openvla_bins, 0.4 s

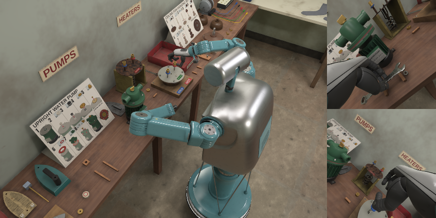R 66 -279 1702, -35 59 72, -86 -51 0, 14, tips 17 27 107, 17 69 108, 6 43 75. L -67 84 1668, -4 65 76, 86 41 -31, 8, tips 16 -35 124, 24 -58 125, 6 -58 125. Base. Camera 1347, 0 -67 -74

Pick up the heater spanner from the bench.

102 211 133 102 137 123 33 128 128 128 128 126 128 128 128 128 98 100 60 128 128 128 0 128 128 128 128 128 128 128 128 128 128 128 128
